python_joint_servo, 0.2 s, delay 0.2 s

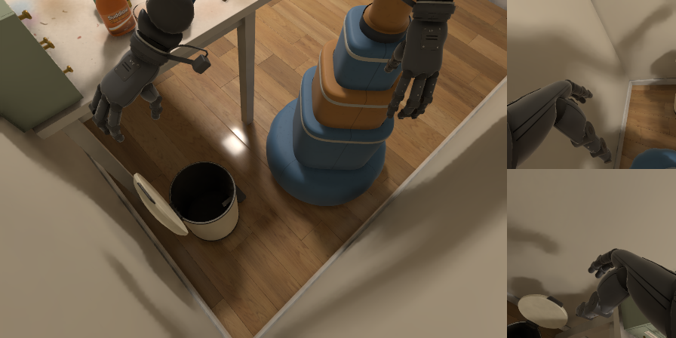R joints -10 37 6 95 -3 -55 58, 409 -570 881, 11 -16 -98, 68 -70 20, 67, tips 17 5 124, 27 88 125, 6 88 125, -16 89 121. L joints 15 6 -74 104 -21 -92 72, 294 -51 880, 0 0 -100, -100 0 0, 96, tips 17 13 122, 29 -106 124, 6 -107 125, -18 -107 121. Torso joints 508. Camera 712 -328 1365, -41 -1 -91, -5 100 1
right.servo_j([-0.173, 0.643, 0.106, 1.650, -0.053, -0.967, 1.004])
right.gripper.move(0.067)
right.move_thumb(0.017, 0.005, 0.124)
right.move_index(0.027, 0.088, 0.125)
right.move_middle(0.006, 0.088, 0.125)
right.move_ring(-0.016, 0.089, 0.121)
left.servo_j([0.258, 0.098, -1.288, 1.816, -0.366, -1.601, 1.257])
left.gripper.move(0.096)
left.move_thumb(0.017, 0.013, 0.122)
left.move_index(0.029, -0.106, 0.124)
left.move_middle(0.006, -0.107, 0.125)
left.move_ring(-0.018, -0.107, 0.121)
torso.move(0.508)

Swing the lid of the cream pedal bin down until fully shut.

right.servo_j([0.086, 0.616, 0.099, 1.382, -0.177, -0.996, 1.099])
right.move_ring(-0.017, 0.089, 0.121)
left.servo_j([0.257, 0.098, -1.288, 1.815, -0.367, -1.600, 1.258])
